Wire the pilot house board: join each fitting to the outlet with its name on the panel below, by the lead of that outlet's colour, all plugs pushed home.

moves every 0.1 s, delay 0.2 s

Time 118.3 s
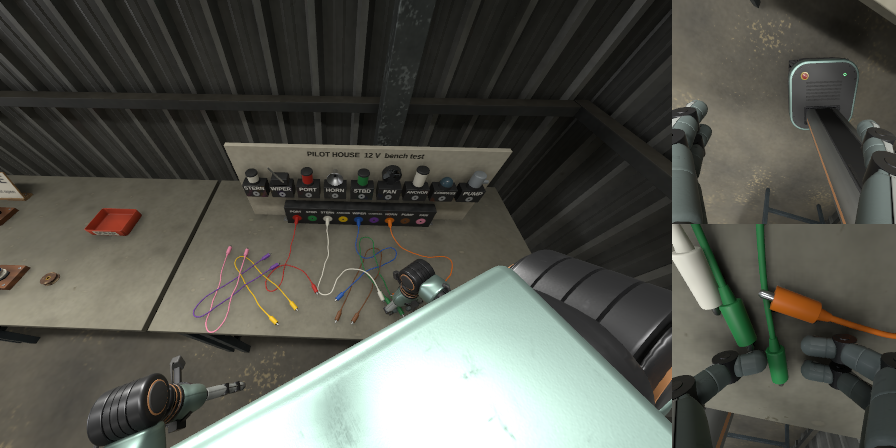C554 R553700305503600491593501536026t500478629i512521630m488521631e593618247 L423667242501600500593499537126t500575645i512426647m488426647e451622169 E474553

R500499499
Rt500500501
hold
hold
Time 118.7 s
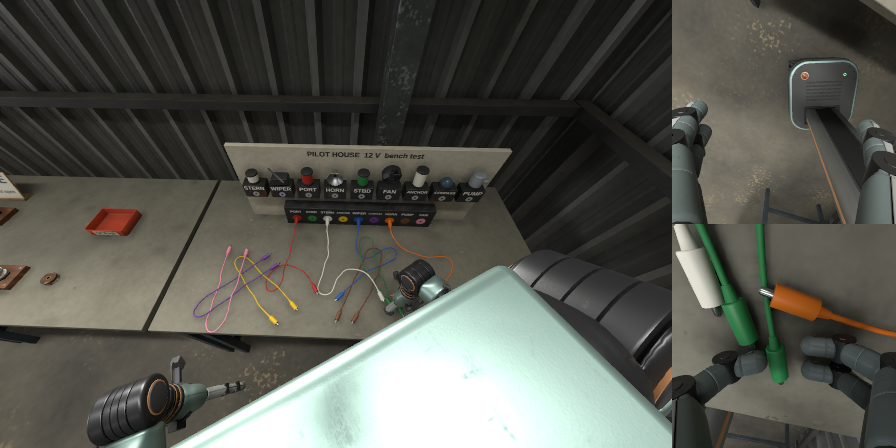C554 R553700305503600491593501536026t500478629i512521631m488521631e593618247 L423667242501600500593499537126t500575645i512426647m488426647e451622170 E474553

hold
R497500500499496499500
R495500499497493498500t500504500i500496500m500496500
R495500499497495498500t500505500i500495500m500495500
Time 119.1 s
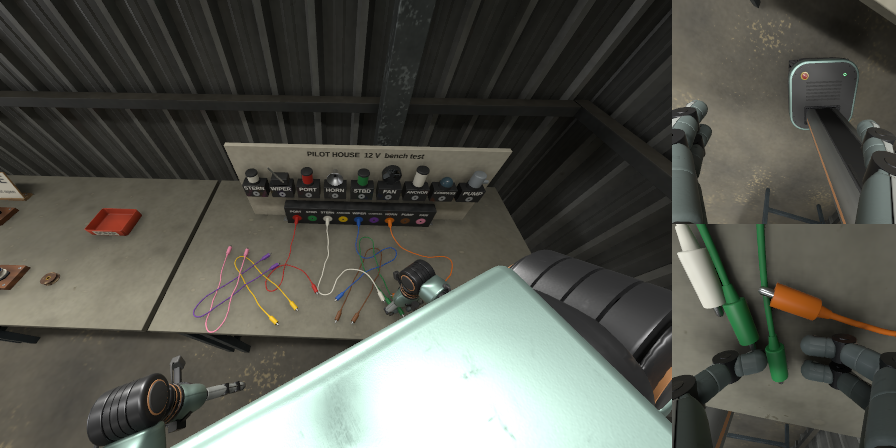C554 R553700305503600491593500537026t500478630i512521631m488521631e593618247 L423667242501600500593499537126t500575645i512426647m488426647e451622170 E474553

Ri500495500m500495500
R499500500t500503500i500495500m500495500
Rt500503500i500495501m500495500
Rt500503500i500495501m500495500
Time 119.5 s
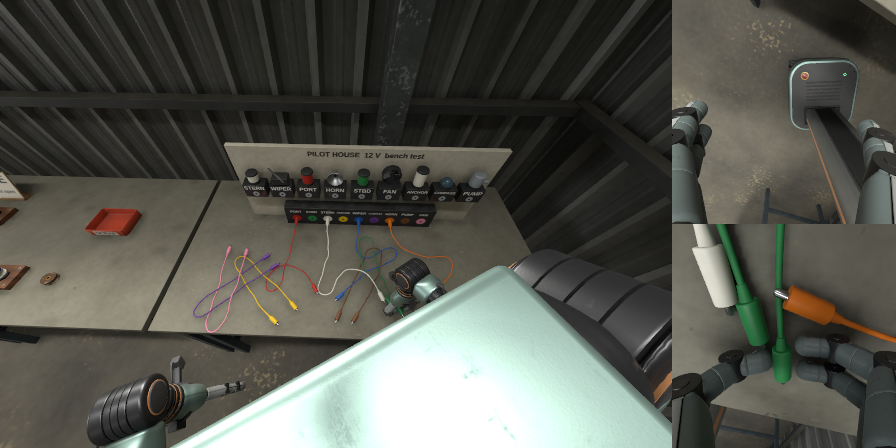C554 R552700305506599488591499542017t500483630i512516630m488516631e589620247 L423667242501600500593499537126t500575645i512426647m488426647e451622170 E474553

Rt500499500i500495501m500495500
Rt500504497i500497498m500496498
Rt500514490i500490494m500490493
Rt500523483i500484489m500484489
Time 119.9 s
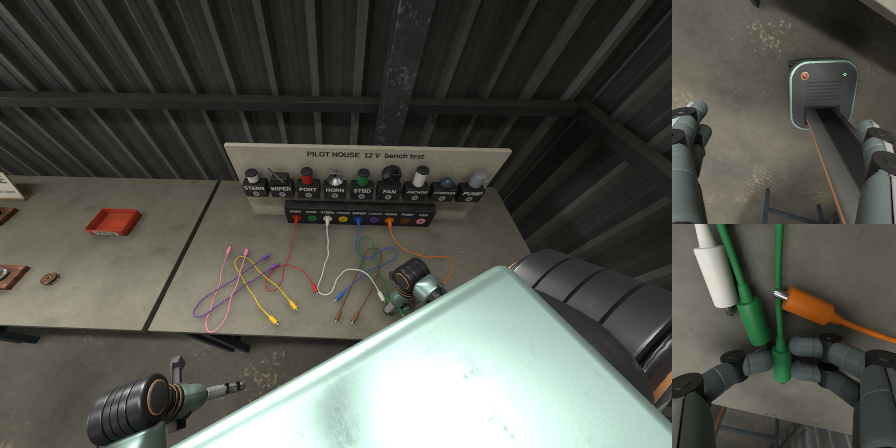C554 R552700305506599489591499542012t500483630i512512631m488512631e589620247 L423667243501600500593499537126t500575645i512426647m488426647e451622170 E474553

Rt500523482i500482487m500482487
R500496500t500520486i500483489m500483490
R500491500t500517489i500485492m500485492
R500485499
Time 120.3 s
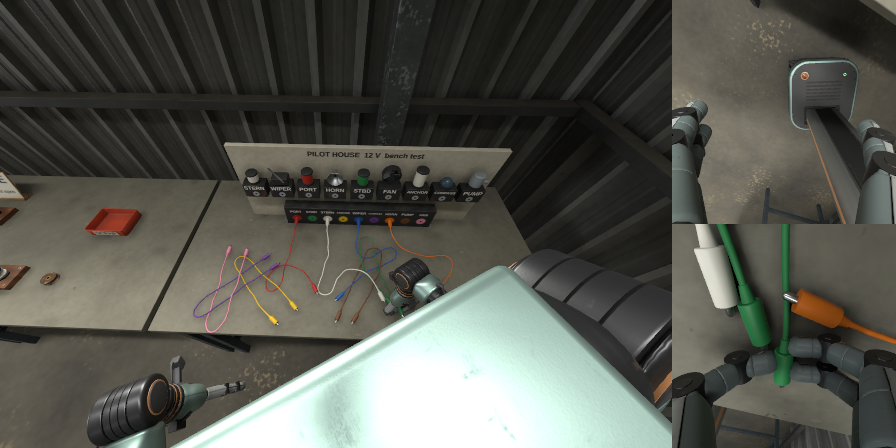C554 R552700305506599488591500542007t500487628i512511629m488511629e589620247 L423667242501600500593499537126t500575645i512426647m488426647e451622170 E474553

R500482499
R500487500
hold
R500499499
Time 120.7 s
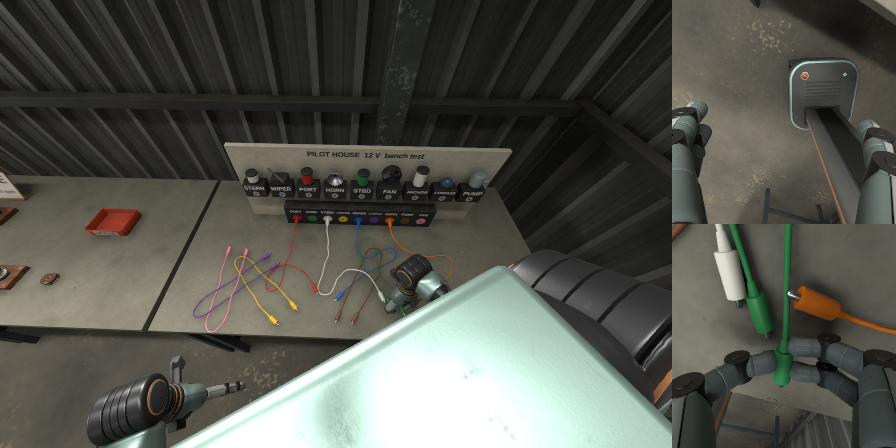C554 R552694305506599489591499542007t500487628i512511630m488511630e592619248 L423667242501600500593499537126t500575645i512426647m488426647e451622170 E474553

hold
hold
hold
R500498500500499500500
